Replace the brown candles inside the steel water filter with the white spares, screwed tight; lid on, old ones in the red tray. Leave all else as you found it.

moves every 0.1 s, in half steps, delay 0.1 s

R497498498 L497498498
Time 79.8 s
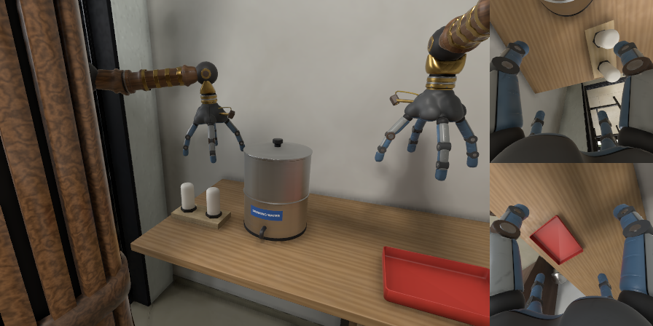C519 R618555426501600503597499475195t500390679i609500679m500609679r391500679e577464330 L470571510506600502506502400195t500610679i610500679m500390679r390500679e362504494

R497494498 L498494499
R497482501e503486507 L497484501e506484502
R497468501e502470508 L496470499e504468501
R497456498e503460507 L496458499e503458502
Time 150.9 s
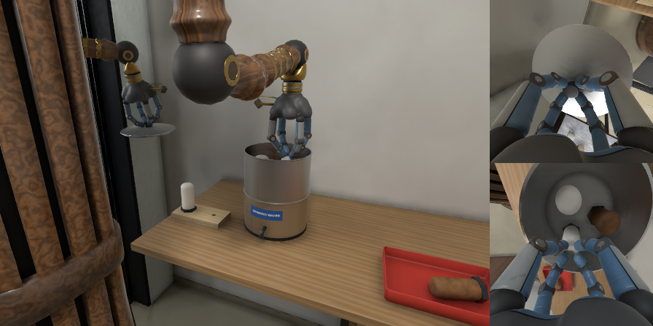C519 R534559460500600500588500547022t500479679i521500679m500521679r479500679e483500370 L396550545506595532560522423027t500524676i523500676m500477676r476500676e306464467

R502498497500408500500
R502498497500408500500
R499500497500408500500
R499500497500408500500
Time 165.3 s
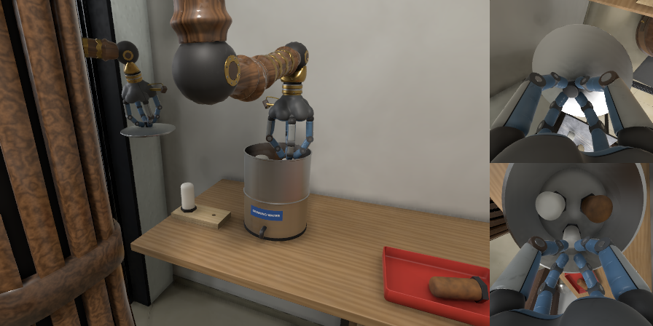C519 R534561460500600500600500508023t500478679i521501679m500521679r479500678e483500370 L396550545506594532560522423027t500524676i523500676m500477676r476500676e306464467

R501498498500408500500
R502500497500408500500
R501500496500408500500
R501500496500408500500 Lt501478486i463496473m503536475r537498473
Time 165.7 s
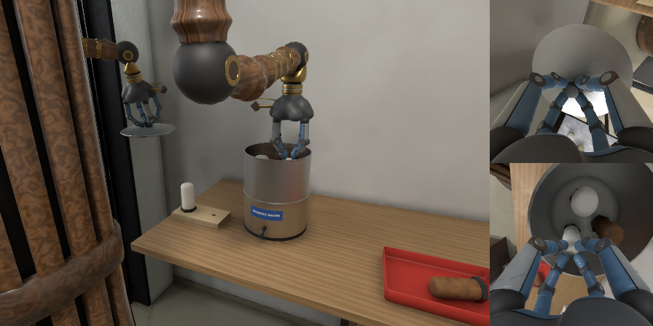C519 R534561460500600500576500565023t500478679i521501679m500521679r479500678e483500370 L396550545506595532560522423027t500524676i523500676m500477676r476500676e306464467

R502500497500408500500
R501500498500408500500
R499498497500408500500
R501498496500408500500
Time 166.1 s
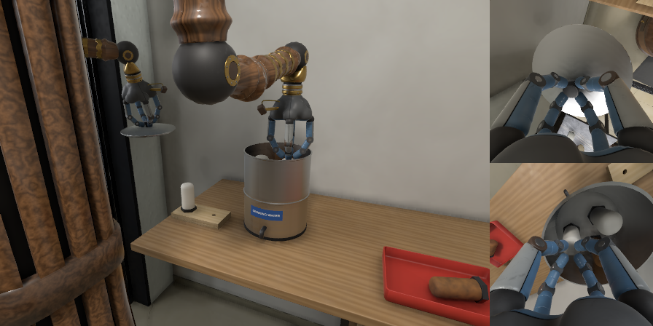C519 R534561460500600500505500600023t500478679i521501679m500521679r479500678e483500369 L396550545506595532560522423027t500524676i523500676m500477676r476500676e306464467

R501506496500424500500
R499526497500460500500
R499534497500504500500
R502526494500552500500
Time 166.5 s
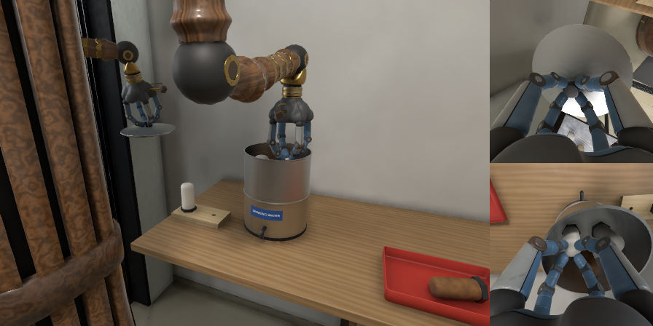C519 R534562461500600500471500596023t500478679i522500678m500521678r478499678e483500369 L396550545506594532560522423027t500524676i523500676m500477676r476500676e306464467

R502526494499584502500t500501500i500501500
R502526494499594502500t500504498i495501498m500495498r505500498
R502526494497594501500t500505497i493501497m500493497r507500497
R500524493497596501500
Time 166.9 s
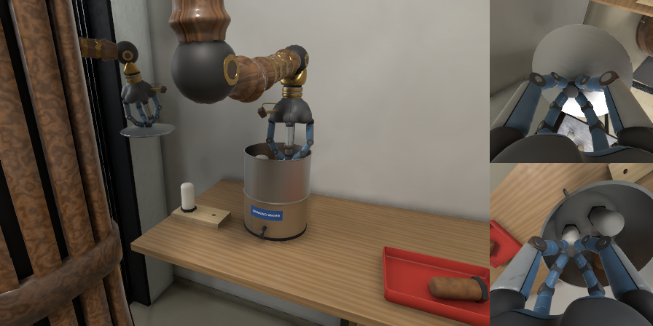C519 R534563461500600501530499595022t500479678i522498678m501521678r478499678e483500370 L396550545506594532560522423027t500524676i523500676m500477676r476500676e306464468

R500524493499596502500t500505498
R500524493500594500500
R499524494500594500500
R499524494499596502500
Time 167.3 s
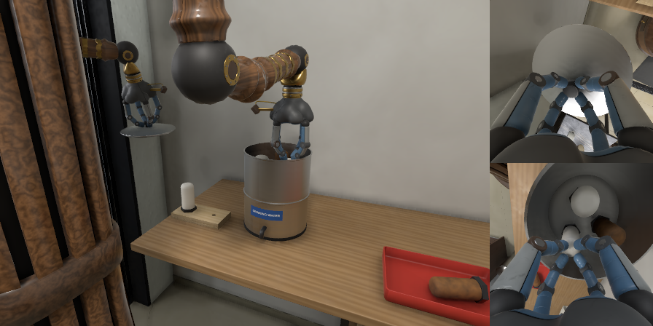C519 R534563461501600500586499552021t500479678i522497678m501520678r478500678e483500370 L396550545506594532560522423027t500524676i523500676m500477676r476500676e306464468

R499524494499596502500
R499524494499596502500
R499524494500596500500
R499526494500596500500
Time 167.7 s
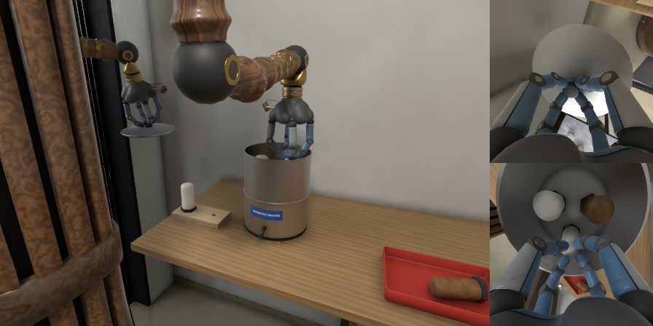C519 R534563460500600500598500483021t500479678i522495678m505520678r478506678e484500370 L396550545506594532560523423027t500524676i523500676m500477676r476500676e306464468

R498526496502598501500
R499526494502598501500
R499524494499598502500
R496524495499598502500
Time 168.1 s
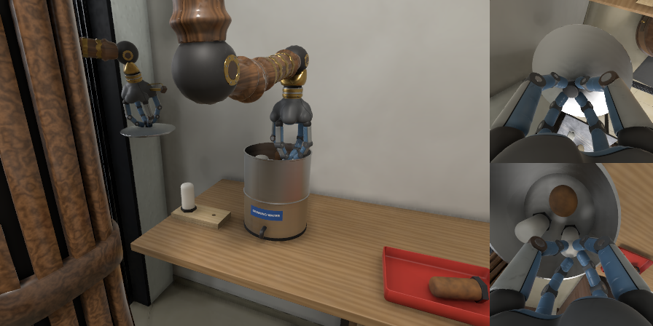C519 R535563460501600500563500422020t500479678i520496677m510519677r480514676e483500370 L396550545506594532560523423027t500524676i523500676m500477676r476500676e306464468

R496524495500598500500
R496524495500596500500
R496524495502596501500
R495524497501572503500
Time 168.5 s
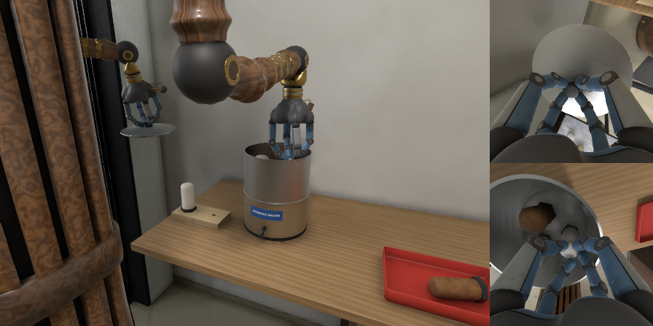C519 R535563460501600500487500401018t500478679i519497677m513516675r485518673e483500370 L396550545506594532560523423027t500524676i523500676m500477676r476500676e306464468

R494524498499534502500
Rm486500501
hold
R494522498m489500501r499484503
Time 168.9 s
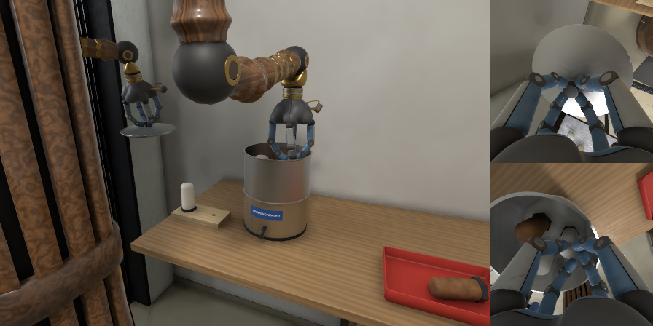C519 R535563460501600500474500403017t500478678i519496677m514515674r486519672e483500370 L396550545506594532560523423027t500524676i523500676m500477676r476500676e306464468

R494508498t500504498i497504499r498484503
R494486498t500501499i501504500m489504502r495484504
R493474517502500501500t500499500i505502502m491507504r491486506
R494476542502494501500t500498501i505500503m494505503r493492504
R495486562500488500500t500501500i501500501m496501501r498496501
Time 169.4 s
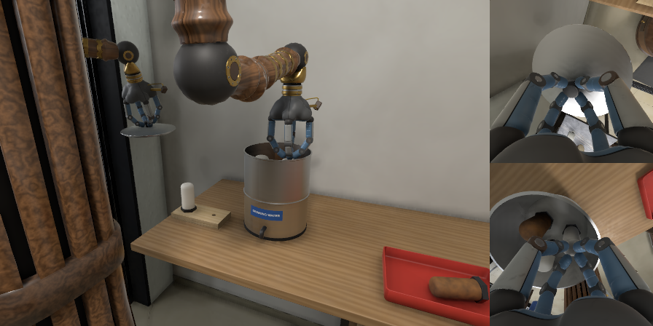C519 R534560462501600500474500403020t500479678i519500677m504519677r482504676e484500371 L397550545506595532560522423027t500524676i523500676m500477676r476500676e306464467

R493494575500484500500t500506498i492500497m497493497r507497497
R494502573502484501500t500501499i498500499m499498499r502499499
R495508562502486501500t500503498i494500497m500494497r506500497
R497508537500492500500t500497502i504500502m500504502r496500502
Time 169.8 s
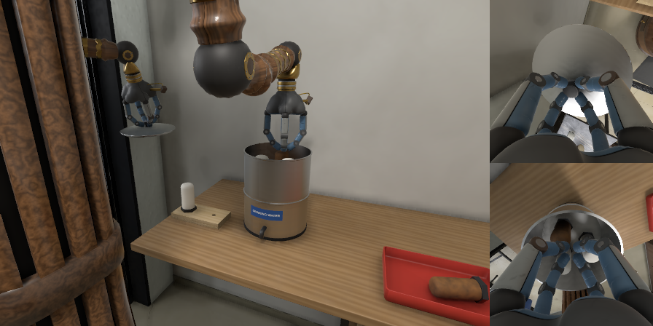C519 R532559480500600499487499401016t500481677i518500677m500517677r483500677e492497385 L396550545506595532560522423027t500524676i523500676m500477676r476500676e306464467

R499502512
Rm500505503
hold
hold
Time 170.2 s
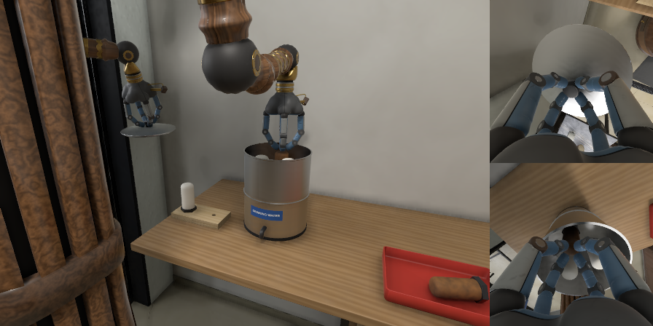C519 R532560483500600499489499401022t500479679i521500678m500520678r480500678e492497387 L397550545506595532560522423027t500524676i523500676m500477676r476500676e306464467

R499516497502500501500
R499538497503498502500 Lt501478487r537500474
R499534497503474499500
R501526496503438499500
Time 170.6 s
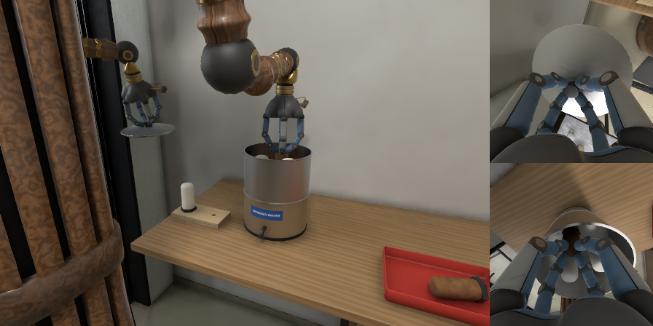C519 R532563483500600500490500401024t500479679i522500679m500522679r478500678e492497387 L396550545506594532560522423027t500524676i523500676m500477676r476500676e306464467

R502526497500414500500
R502526497500406500500i498496500m504499500r501504501
R502524497502404501500i497495500r502505501
R501522496502404501500i496494499m506496499r503506500
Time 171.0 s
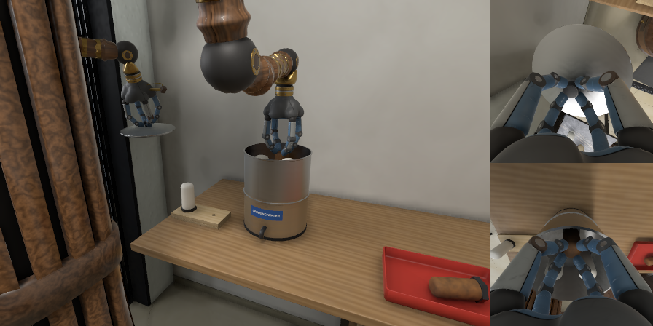C519 R532563483500600500553500415027t500478679i525504680m494525680r476494679e493496387 L396550545506594532560522423027t500524676i523500676m500477676r476500676e306464468

R501522496501406498500i495494499m507494499r504507500
R501522496501406498500t500501499i494494498m508494498r504508499
R502522497503404499500i493497498m508493498r505508500
R502522497502404501500t500502499r505509499
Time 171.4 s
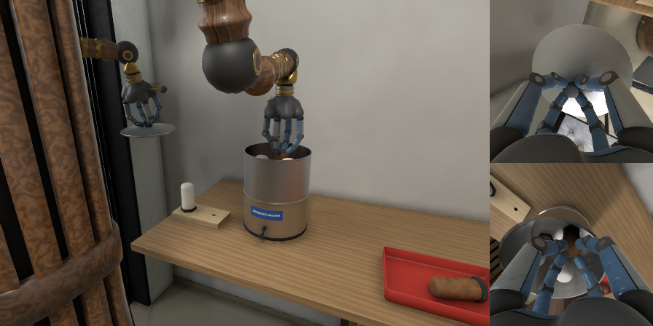C519 R532563483500600500593500463027t500478679i525499680m497524680r476497679e493497386 L396550545506594532560523423027t500524676i523500676m500477676r476500676e306464468

R499522497500406500500i492499497m507493497
R499522497501406498500t500503499i491500496m506493496r506509498
R499522497502406501500i490501496m505492496e507500493
R499520497502406501500i489503495e509500494
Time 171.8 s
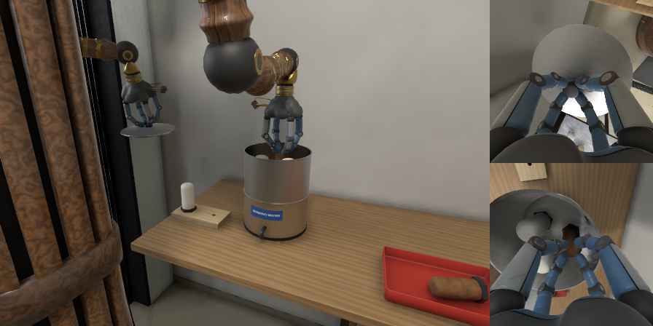C519 R532563483500600501590499543026t500478679i525496681m502524680r477499680e495497386 L396550545506594532560522423027t500524676i523500676m500477676r476500676e306464468

R499520497500406500500t500503499m503491496r507508498
R499520497500406500500i488504495m502491496
R499520497500406500500i487505494m501490496r508508498
R499518497500406500500i486506494r508508497
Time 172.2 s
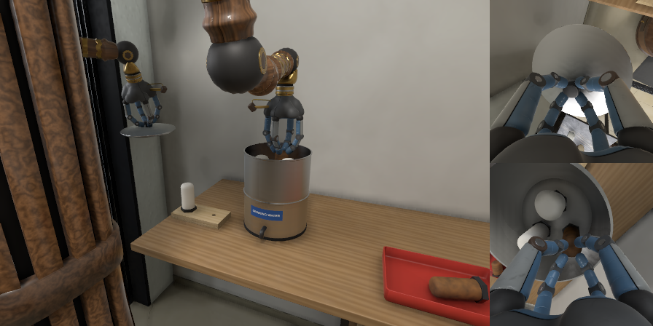C519 R532563483500600501548499588026t500478679i526496681m503524680r477499680e496496385 L396550545506594532560523423027t500524676i523500676m500477676r476500676e306464468

R499518497500406500500t500503499i485506493m500489495
R499518497500406500500i484506493
R499518497500406500500i483507492m500488494
R499518497500406500500m500488494r509509496
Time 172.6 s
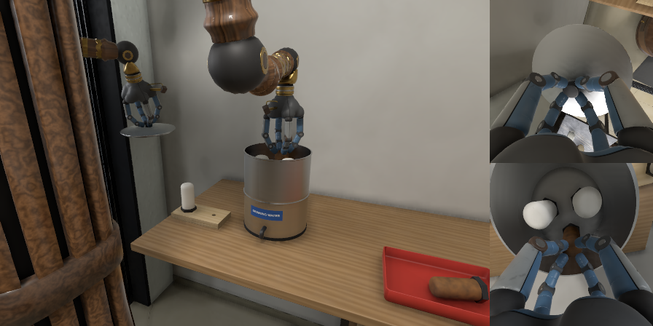C519 R532562483500600501469499595026t500479679i525498681m501524680r477500680e496496385 L396550545506594532560523423027t500524676i523500676m500477676r476500676e306464468

R499516497500408500500i482507492m500487494
R499516497500432500500i481506491m500486493r509509495
R499516497500470500500i481506491r510509495
R499516497500492500500i480506490m501485493
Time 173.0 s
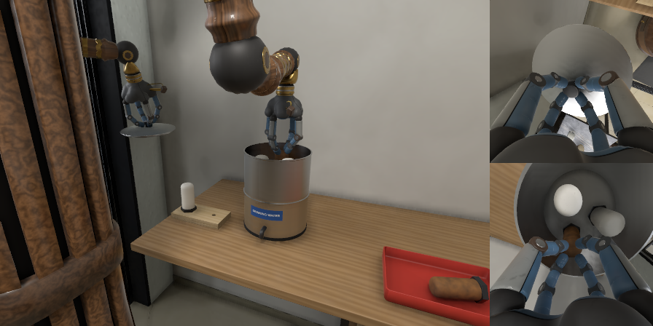C519 R532562483500600501423499564025t500479679i525500680m500524680r477500680e497496384 L396550545506594532560523423027t500524676i523500676m500477676r476500676e306464467

Rr511508495
Ri479505489m502484492r511508494
R499508497m502483492
R498494499i478505488m502483491r512507494
R498490499500526500500m502483491
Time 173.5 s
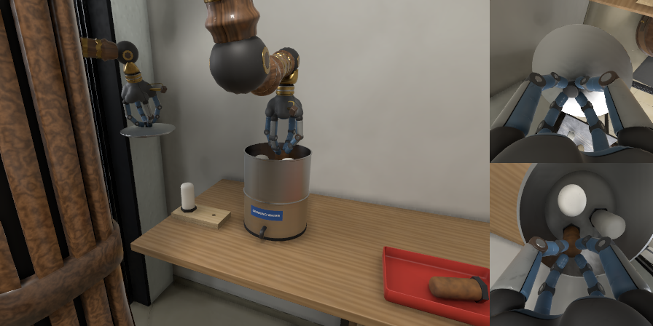C519 R532562483500600501422499563025t500479679i524500680m499524680r477502680e497497384 L396550545506594532560522423027t500524676i523500676m500477676r476500676e306464467

R501494498500564500500t500501499r509503495
R501496496500586500500t500499500i503499501m501504502r499499500
R501498496500592500500t500498500i508498504m501508504r495497502
R499498494499592502500t500498501i509498505m500508505r495496503
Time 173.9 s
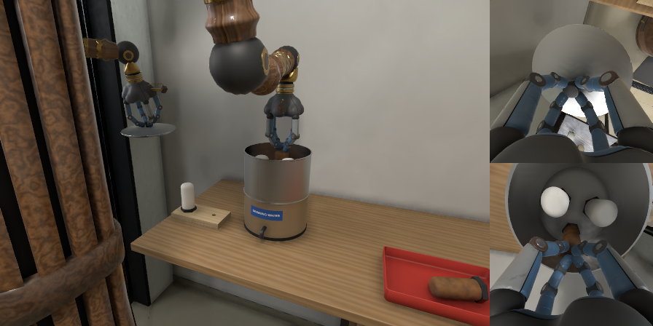C519 R532561483500600501462499592014t500480678i513502675m500514675r484506676e496497384 L397550545506595532560522423027t500524676i523500676m500477676r476500676e306464467

R501498496499592502500m500506503r496494502
R501500498500592500500
R501502498502592501500
R502500497502592501500i501500500
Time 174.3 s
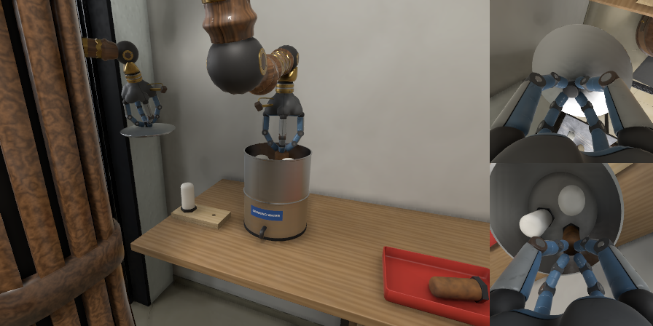C519 R532561483500600501532499595023t500479679i520500679m500521679r479500678e495497385 L396550545506594532560522423027t500524676i523500676m500477676r476500676e306464467

R499498497499592502500
R501498496499592502500
R502500497500592500500
R501500498502592501500 Lt501478486r537498473
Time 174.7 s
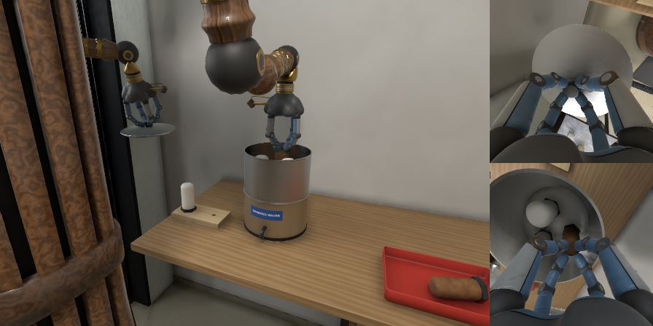C519 R532561483500600500582500557023t500478679i521500679m500521679r479500678e494497385 L397550545506595532560522423027t500524676i523500676m500477676r476500676e306464467

R499500497502592501500
R501500496500594500500
R501498496500594500500
R502498497500592500500
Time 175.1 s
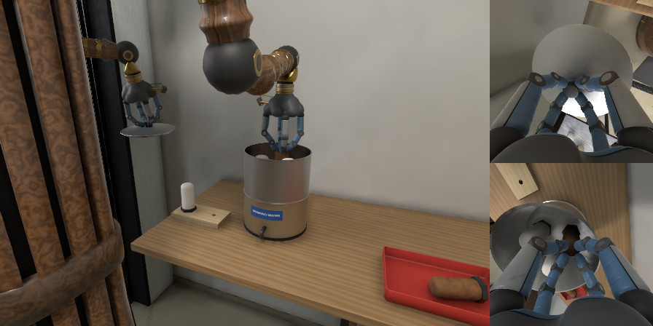C519 R532561483500600501598500479023t500478679i521500679m500521679r479500678e493497386 L396550545506595532560522423027t500524676i523500676m500477676r476500676e306464467

R501500498500592500500
R499500497502592501500
R499498497502592501500e506500502
R501498496499592502500
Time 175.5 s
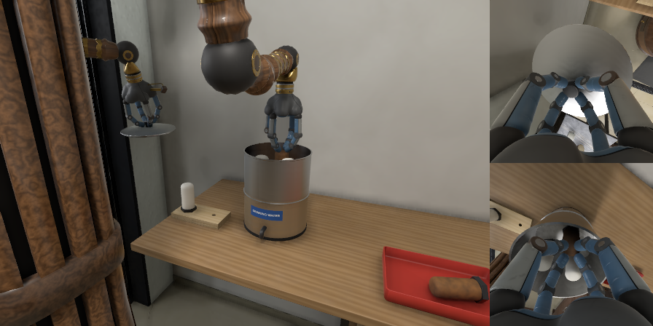C519 R532561483500600501567501426023t500478679i521500679m500521679r479500678e492497386 L396550545506595532560522423027t500524676i523500676m500477676r476500676e306464467

R502500497499592502500
R499500497502592501500
R502506497500566500500
R499518497500528500500
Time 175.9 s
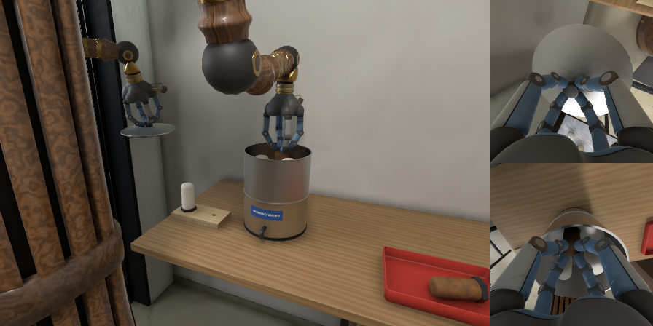C519 R532561483500600501501501400023t500478679i521500679m500521679r479500678e492497386 L397550545506595532560522423027t500524676i523500676m500477676r476500676e306464467

R501518498501482498500
R501516496500436500500
R501516496500410500500r500501501
R501516498502404501500i500499501
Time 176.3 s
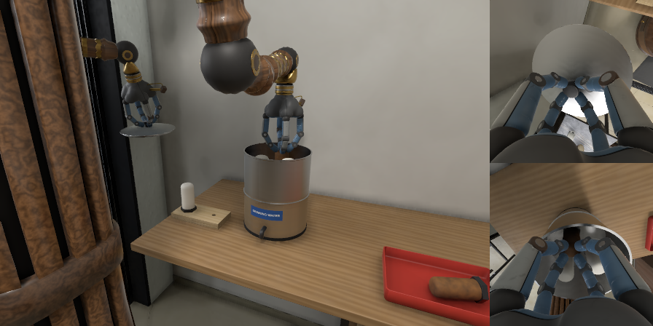C519 R532562483500600501511501401023t500478679i521501678m499522678r479499678e493497386 L396550544506594532560523423027t500524676i523500676m500477676r476500676e306464467

R499516497502404501500i500498501r500502501
R501516496500406500500m502499501r500502501
R501516496501406498500
R501516496503404499500m502499501
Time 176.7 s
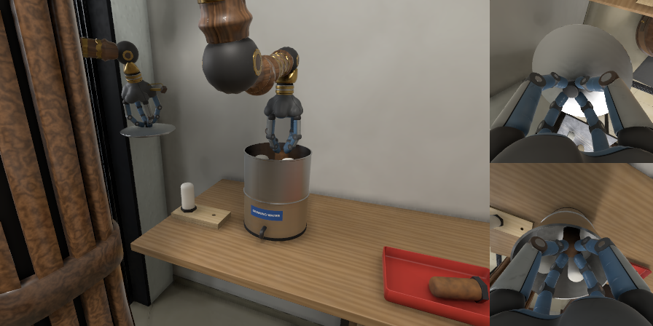C519 R532562483500600500574500432023t500478679i521501679m499522679r479499678e493497386 L396550545506594532560523423027t500524676i523500676m500477676r476500676e306464468

R499516497502404501500i500498500r500503501
R499516497500404500500
R499516497502404501500i500499500m503500501r500504501
R499516497502406501500
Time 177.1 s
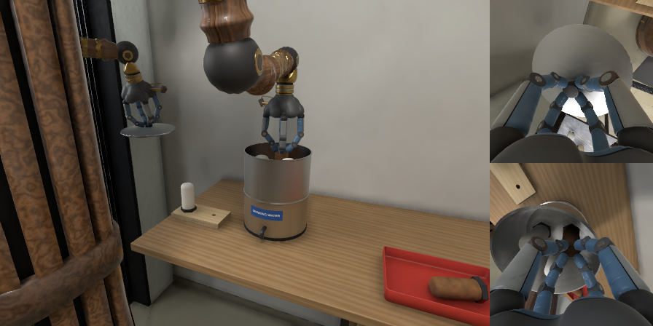C519 R532562483500600500600500498023t500478679i521499679m499521679r479498679e494497386 L396550545506594532560523423027t500524676i523500676m500477676r476500676e306464468

R499516497502406501500r500505501
R499516497502404501500
R499516497502404501500t500501499r500506501
R499516497500404500500i499501500m502500500
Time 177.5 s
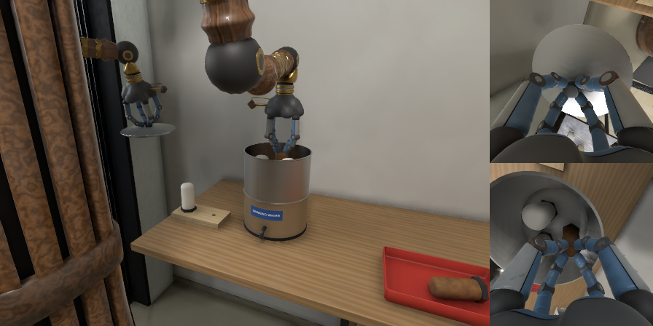C519 R532562483500600501576499564023t500478679i522499679m500521680r478498679e495497386 L396550545506594532560522423027t500524676i523500676m500477676r476500676e306464468

R499516497500404500500
R499516497500406500500t500502500i499502500r501506501
R501516496500406500500m500500499r501506500
R501516496500404500500
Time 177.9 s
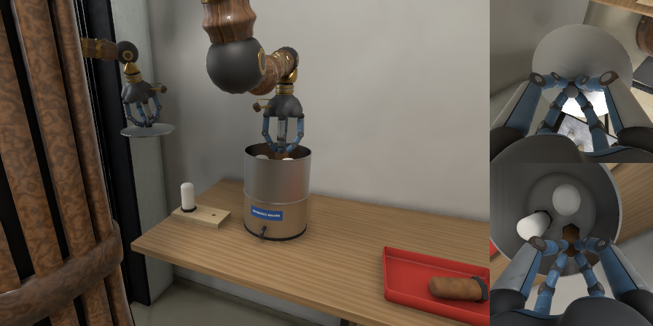C519 R532562484500600501515499599023t500478679i522499679m501521680r477500680e495497385 L396550545506594532560522423027t500524676i523500676m500477676r476500676e306464467

R501516496500404500500e511498495
R499516497501404498500i498501500m499499499r502505499
R499514497501406498500r503505499
R501514498500406500500r503504499
